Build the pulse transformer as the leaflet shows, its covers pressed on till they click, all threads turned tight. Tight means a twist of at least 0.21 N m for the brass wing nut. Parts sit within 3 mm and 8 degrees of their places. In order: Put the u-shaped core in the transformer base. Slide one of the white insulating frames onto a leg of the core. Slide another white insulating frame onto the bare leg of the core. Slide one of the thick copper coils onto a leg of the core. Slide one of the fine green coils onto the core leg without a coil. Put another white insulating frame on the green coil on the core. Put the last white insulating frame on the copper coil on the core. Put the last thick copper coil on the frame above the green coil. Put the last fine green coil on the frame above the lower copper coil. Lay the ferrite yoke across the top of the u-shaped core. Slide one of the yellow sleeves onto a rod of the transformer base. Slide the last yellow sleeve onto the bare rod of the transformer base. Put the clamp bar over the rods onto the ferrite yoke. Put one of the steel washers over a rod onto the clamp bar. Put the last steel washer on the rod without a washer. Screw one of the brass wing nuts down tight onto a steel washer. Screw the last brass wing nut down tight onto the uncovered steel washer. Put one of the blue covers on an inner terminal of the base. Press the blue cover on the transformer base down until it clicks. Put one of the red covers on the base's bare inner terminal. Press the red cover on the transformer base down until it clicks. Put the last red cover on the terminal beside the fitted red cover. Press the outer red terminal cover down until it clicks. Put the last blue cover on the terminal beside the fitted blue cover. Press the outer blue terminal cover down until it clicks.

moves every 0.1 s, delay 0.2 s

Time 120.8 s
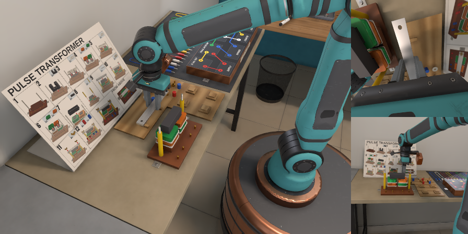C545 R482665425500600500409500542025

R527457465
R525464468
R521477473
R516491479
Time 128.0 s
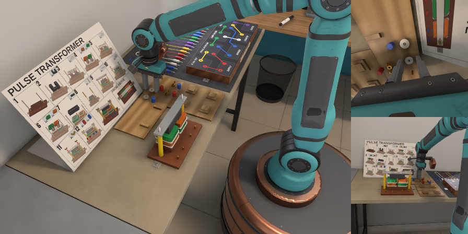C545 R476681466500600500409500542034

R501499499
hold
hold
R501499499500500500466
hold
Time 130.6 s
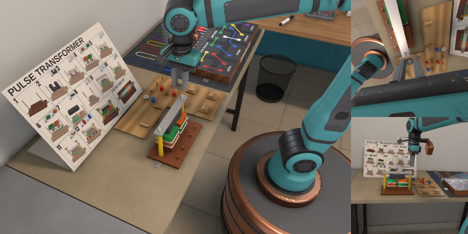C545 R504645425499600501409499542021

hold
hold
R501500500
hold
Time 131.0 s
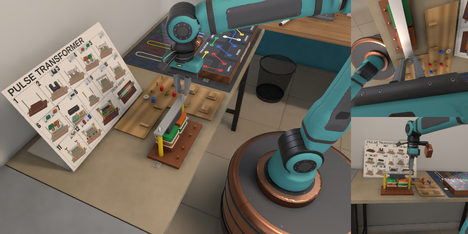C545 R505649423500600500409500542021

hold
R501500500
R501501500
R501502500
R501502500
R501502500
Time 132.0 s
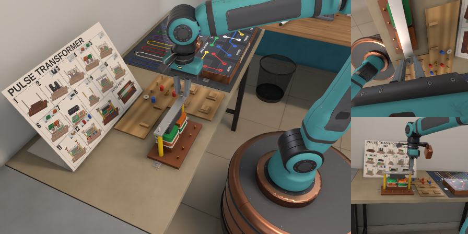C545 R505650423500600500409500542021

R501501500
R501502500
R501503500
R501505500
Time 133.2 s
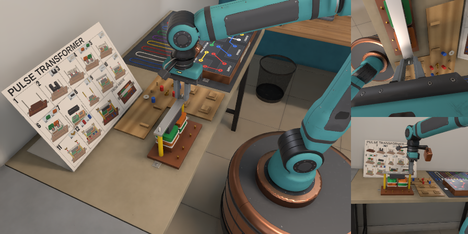C545 R505654423500600500409500542021

R501500500
R501500500500500500513
hold
hold
R501498500
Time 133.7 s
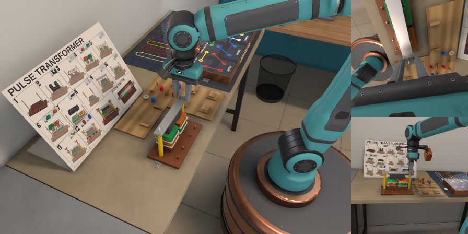C545 R505654423500600500409500542034

R501495500
R501490500
R500483501500501500500
R497477504500504500500
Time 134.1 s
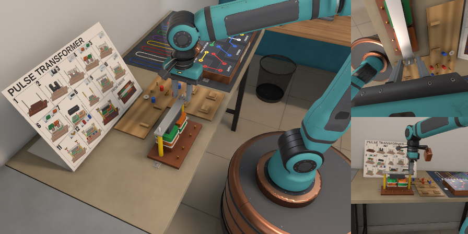C545 R505654423500600500409500542034

R490477511500510500500
R482484519500517500500
R473496527500525500500
R465509535500532500500
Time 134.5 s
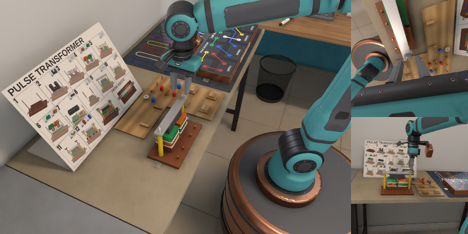C545 R503647425500600500412500548034

R461518540500536500500
R458523543500539500500
R458525543500539500500
R458525542501539501500
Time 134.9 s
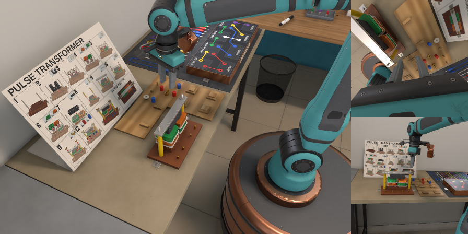C545 R491650436500600500435500576034

R462529539501536500500
R467533534501531500500
R476539526500523500500
R484541517500515501500
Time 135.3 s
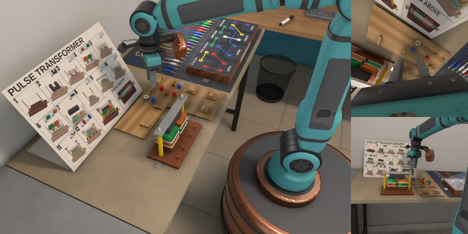C545 R477659450500600500473500596034

R492538508500508501500
R497529503
R500519501
R501509500501501500500
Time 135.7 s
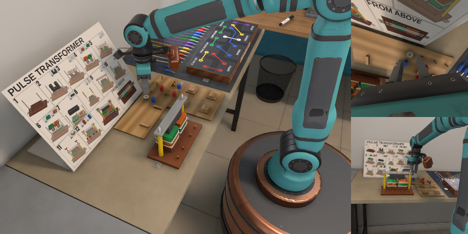C545 R472673456500600500490500599034

hold
hold
hold
R500503499
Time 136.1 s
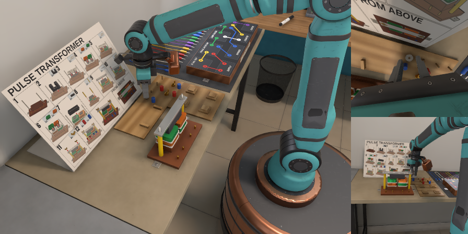C545 R472677456500600500491500600034

R500508499
R500512499
R501512499
R501508500
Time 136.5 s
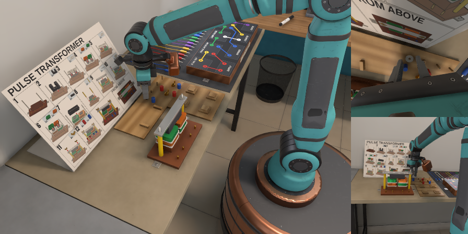C545 R471678456500600500491500600034

hold
hold
hold
R501499499
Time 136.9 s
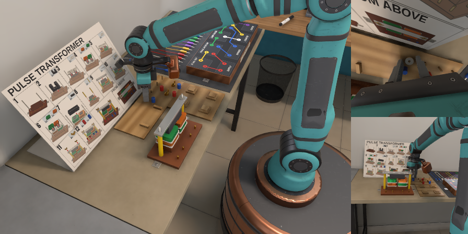C545 R471681456500600500491500600034

hold
R501499499500500500466
hold
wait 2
R501496500
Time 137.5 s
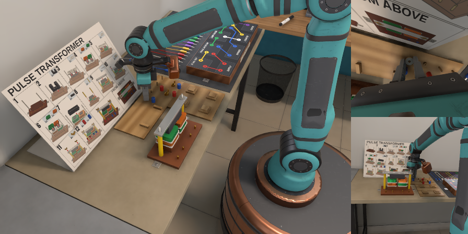C545 R472681456500600500491500600020

R501490499
R501480496500498500500
R503470489500495500500
R506463478500490500500
R509460465500485501500
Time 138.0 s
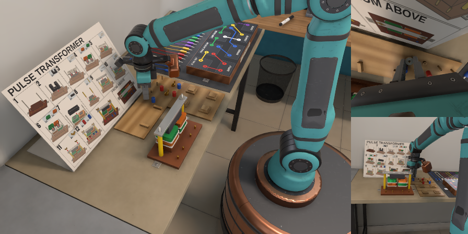C545 R472678455500600500490500599020

R512461453500480501500
R514464444499476500500
R515467438499473500500
R516469435499472500500
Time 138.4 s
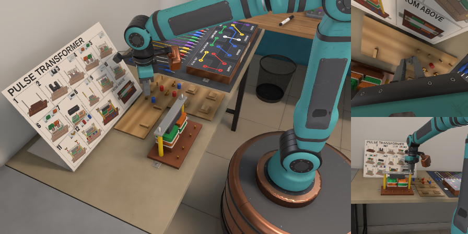C545 R474667446500600501476499597020

R516470434499471500500
R516469434499471500500
R516469434499471500500
R516469434499471500500
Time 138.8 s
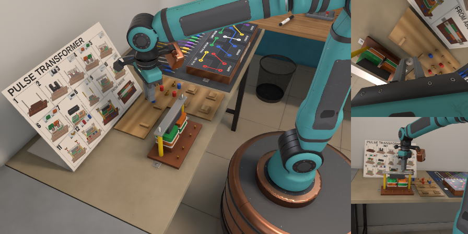C545 R479657425500600500447500585020

R516473436499472500500
R515478440500473500500
R513487448499477500500
R511498459499482500500
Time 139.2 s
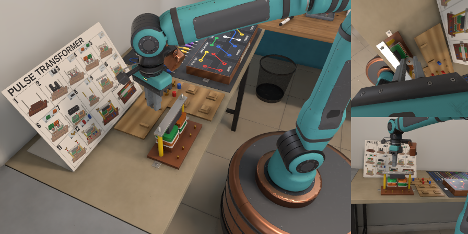C545 R484647404500600500422500563020

R507508472499488500500
R504514485
R502513493500497500500
hold
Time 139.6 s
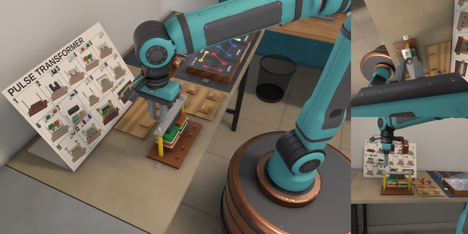C545 R488645389500600500410500544020

hold
hold
R501500501
hold
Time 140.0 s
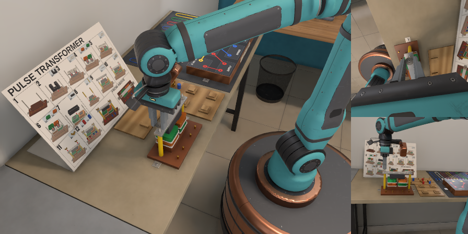C545 R488649387500600500409500542020

hold
hold
hold
R501499501
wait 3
R501500500
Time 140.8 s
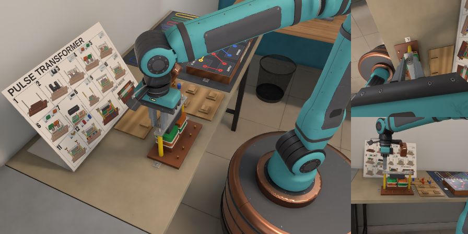C545 R488649388500600500409500542020

R501501500
hold
hold
R501500500
R501501500
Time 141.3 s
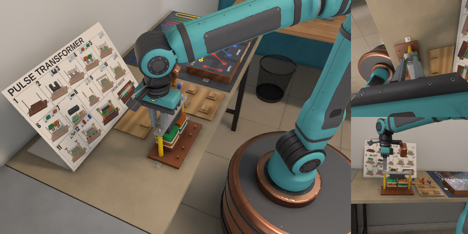C545 R488649388500600500409500542020

hold
R501501501
R501501501
R501502500
R501503500
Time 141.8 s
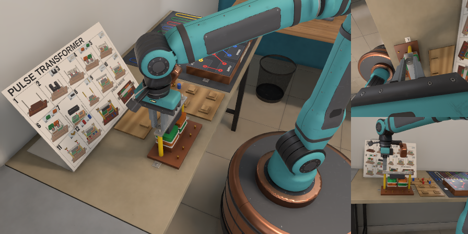C545 R488650387500600500409500542020

R501505500
R501506500
R501506500
R501506500
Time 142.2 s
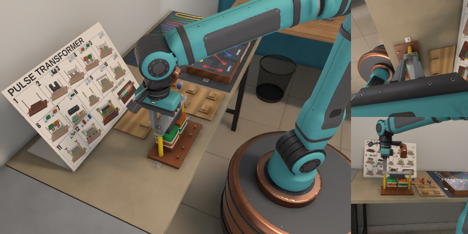C545 R488651388500600500409500542020

R501505501
hold
hold
hold
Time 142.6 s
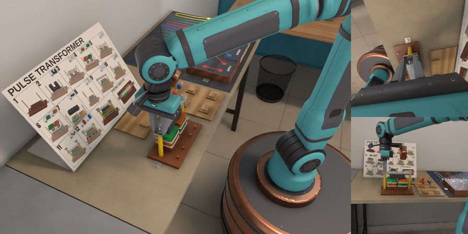C545 R488654387500600500409500542020

hold
R501499500500500500510
R501499500500500500509
hold
hold
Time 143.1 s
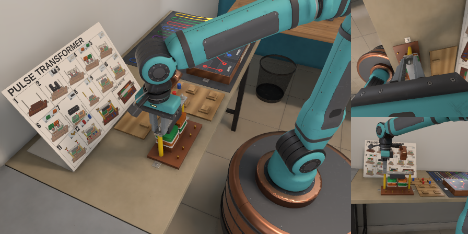C545 R488654388500600500409500542021

R500495500
R500490500
R501483503
R502478508
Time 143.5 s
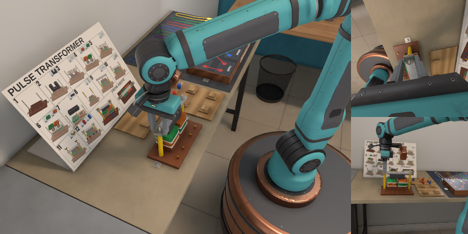C545 R488653388500600500409500542029

R502477518
R502482530
R503493543
R503504553
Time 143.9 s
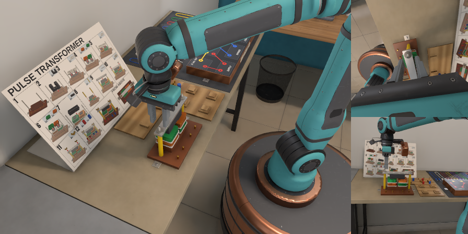C545 R488647391500600500409500541029

R504512560
R504516563
R504517564
R504518565
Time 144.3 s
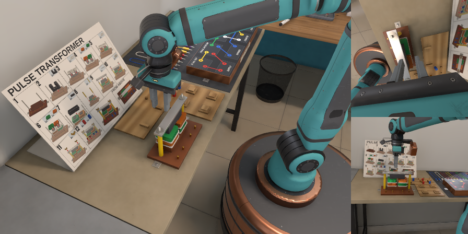C545 R489648408500600500409500541029

R504518565
R504518565
R505518565
R504518565
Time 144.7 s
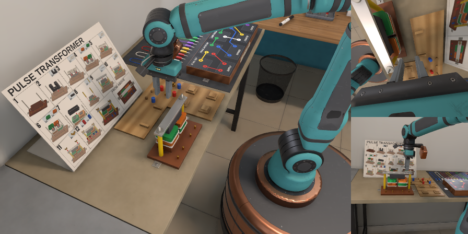C545 R490655429500600499409500541029

R504520562
R504524557
R503529547
R503533535
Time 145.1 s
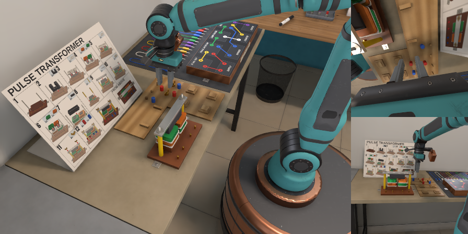C545 R490661450500600499409500541029

R502532522
R501526512
R501517504
R501509501
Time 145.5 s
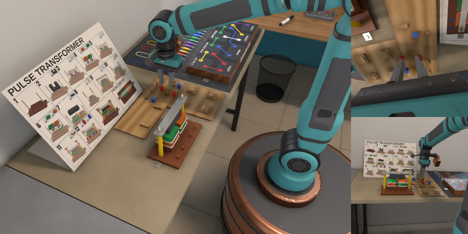C545 R491672461500600499409500541029

hold
hold
hold
hold
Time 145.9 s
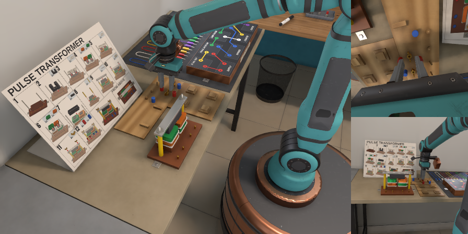C545 R491675462500600500409500542029

hold
hold
R501498498
hold
hold
R500499499
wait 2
R501500500500500500490
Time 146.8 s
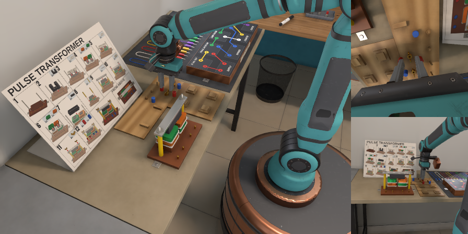C545 R491675462500600500409500542029

R501502500
R501504500
R501505499
R501506499
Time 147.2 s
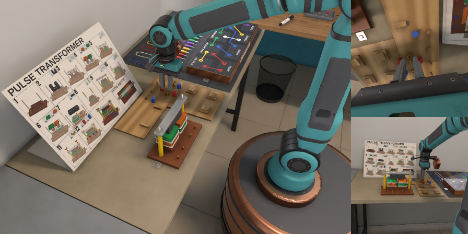C545 R491675462500600500409500542019

R501506499
R501506499
R501505500
R501505500
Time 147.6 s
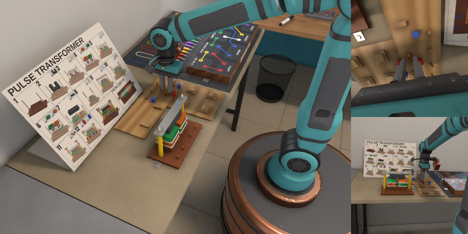C545 R491678462500600500409500542019

R501505500
R501505499
R500505499
R500505499
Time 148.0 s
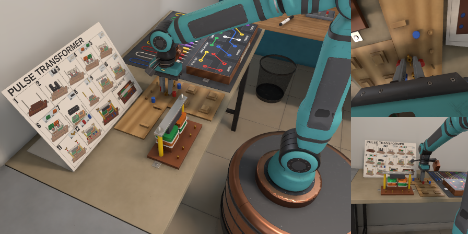C545 R491680462500600500409500542019

R501505500
R501504500
hold
R501501499
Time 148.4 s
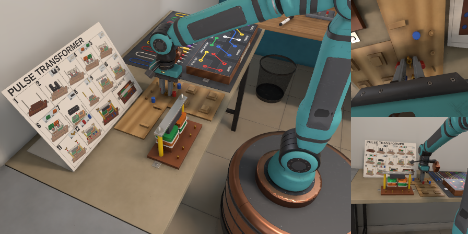C545 R491682462500600500409500542019

hold
hold
hold
R501499500500500500481
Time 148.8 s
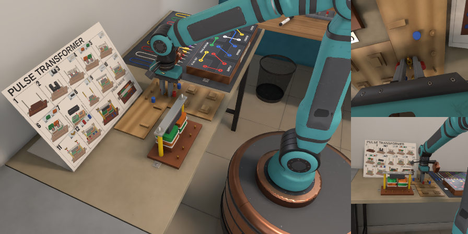C545 R491683462500600500409500542019

hold
hold
hold
R501498499
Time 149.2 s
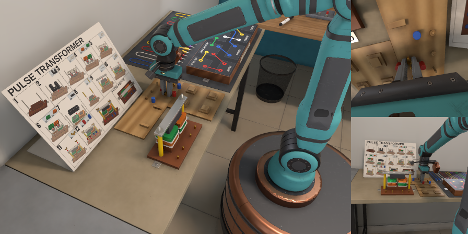C545 R491683462500600500409500542013

R501493499
R501486499
R501474499
R501462497500499500500
R503453492500496500500
R506450484500491500500
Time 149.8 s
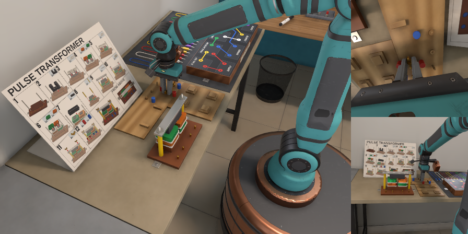C545 R491680462500600500409500542013

R510451473500485500500
R514455462500479500500
R517459455500474500500
R519462450499471500500
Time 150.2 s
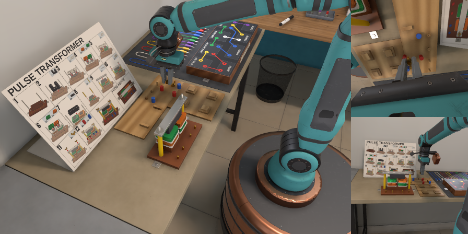C545 R492664458500600500406500534013

R519464448499470500500
R519466448499470500500
R518471451499471500500
R517478455499474500500
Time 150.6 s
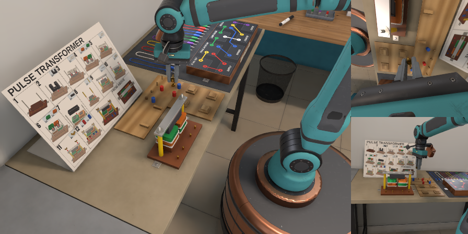C545 R498651442500600500400500503013

R514491464499479500500
R510503474499485500500
R506512485
R503514493500496500500
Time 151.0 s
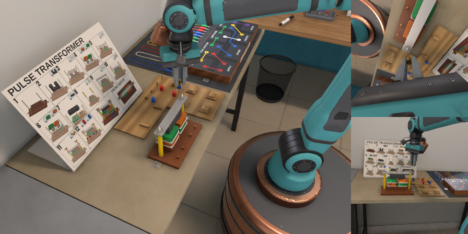C545 R504644427500600500404500473013

R502510497
hold
hold
hold
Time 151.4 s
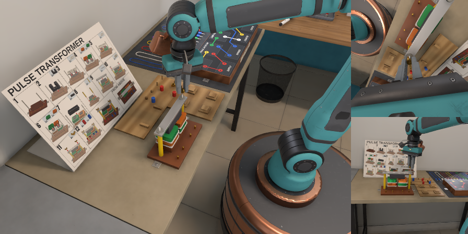C545 R505648423500600500406500466013

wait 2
R500500500
R500502500
R501504500
R501505500
R501505500
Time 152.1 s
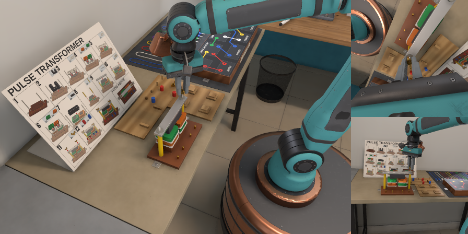C545 R505649423500600500406500466013

R501505500
R501506500
R501506500
R501505500
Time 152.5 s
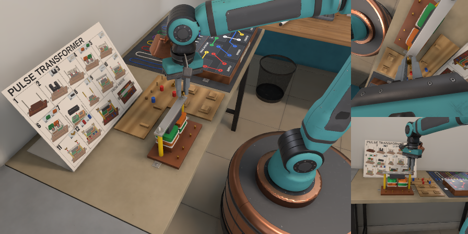C545 R505650423500600500406500466013

R501504500
hold
hold
R501500500500519500500
